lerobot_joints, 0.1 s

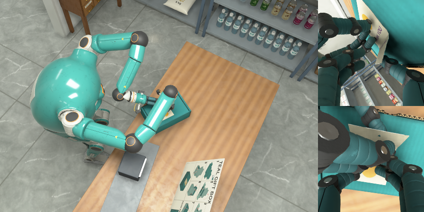R joints 118 49 -65 85 103 -101 18, 529 -67 96, -7 6 -100, 69 73 0, 13, tips 0 -16 145, 12 15 146, -12 14 146. L joints 146 28 -103 124 51 -101 101, 500 -29 116, 93 9 -36, -35 52 -78, 22, tips 0 22 146, 12 -18 147, -12 -18 146. Torso joints 383. Base. Camera 495 -780 1572, 0 45 -89, 100 8 4
{"right_j1.pos": 118.5, "right_j2.pos": 48.7, "right_j3.pos": -65.4, "right_j4.pos": 84.7, "right_j5.pos": 103.0, "right_j6.pos": -101.0, "right_j7.pos": 18.4, "right_grip.pos": 11, "right_thumb_x.pos": 0.0, "right_thumb_y.pos": -16.3, "right_thumb_z.pos": 144.9, "right_index_x.pos": 11.5, "right_index_y.pos": 14.8, "right_index_z.pos": 146.3, "right_middle_x.pos": -11.5, "right_middle_y.pos": 13.7, "right_middle_z.pos": 146.1, "left_j1.pos": 145.8, "left_j2.pos": 28.1, "left_j3.pos": -102.6, "left_j4.pos": 123.7, "left_j5.pos": 51.5, "left_j6.pos": -101.1, "left_j7.pos": 101.4, "left_grip.pos": 18, "left_thumb_x.pos": 0.0, "left_thumb_y.pos": 21.5, "left_thumb_z.pos": 146.3, "left_index_x.pos": 11.5, "left_index_y.pos": -17.9, "left_index_z.pos": 146.5, "left_middle_x.pos": -11.5, "left_middle_y.pos": -17.6, "left_middle_z.pos": 146.2, "t1.pos": 382.8, "forward.pos": 0.0, "left.pos": 0.0, "turn_left.pos": 0.0}

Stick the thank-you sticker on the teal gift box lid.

{"right_j1.pos": 118.1, "right_j2.pos": 48.6, "right_j3.pos": -65.6, "right_j4.pos": 84.6, "right_j5.pos": 103.0, "right_j6.pos": -101.0, "right_j7.pos": 18.4, "right_grip.pos": 12, "right_thumb_x.pos": 0.0, "right_thumb_y.pos": -16.4, "right_thumb_z.pos": 144.9, "right_index_x.pos": 11.5, "right_index_y.pos": 15.8, "right_index_z.pos": 146.8, "right_middle_x.pos": -11.5, "right_middle_y.pos": 16.4, "right_middle_z.pos": 147.9, "left_j1.pos": 145.9, "left_j2.pos": 28.5, "left_j3.pos": -102.6, "left_j4.pos": 124.7, "left_j5.pos": 51.6, "left_j6.pos": -101.8, "left_j7.pos": 101.7, "left_grip.pos": 14, "left_thumb_x.pos": 0.0, "left_thumb_y.pos": 16.5, "left_thumb_z.pos": 144.3, "left_index_x.pos": 11.5, "left_index_y.pos": -18.0, "left_index_z.pos": 146.5, "left_middle_x.pos": -11.5, "left_middle_y.pos": -17.7, "left_middle_z.pos": 146.1, "t1.pos": 382.7, "forward.pos": 0.0, "left.pos": 0.1, "turn_left.pos": 0.0}
